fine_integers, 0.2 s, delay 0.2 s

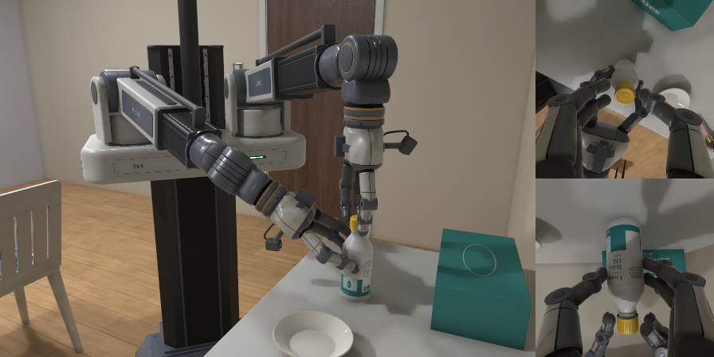R 649 165 71, 48 70 -53, -82 57 0, 42, tips 0 -29 145, 12 29 146, -12 30 147. L 652 171 138, 0 0 -100, 97 -24 0, 36, tips 0 27 146, 12 -26 147, -12 -26 147. Camera 1213 -144 377, -92 27 -27, 29 96 -1
64913,16474,7078,-10166,19374,5642,4195,0,-2948,14528,1152,2913,14646,-1151,3000,14680,65228,17073,13781,24729,19322,-50,3632,0,2713,14569,1151,-2634,14688,-1152,-2623,14692

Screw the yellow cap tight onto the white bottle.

64909,16478,7064,-10167,19374,5644,2515,0,-145,13527,1152,808,14045,-1152,762,13955,65555,17132,13638,24754,19290,-51,1530,0,1638,14440,1152,-1604,14608,-1152,-1594,14612
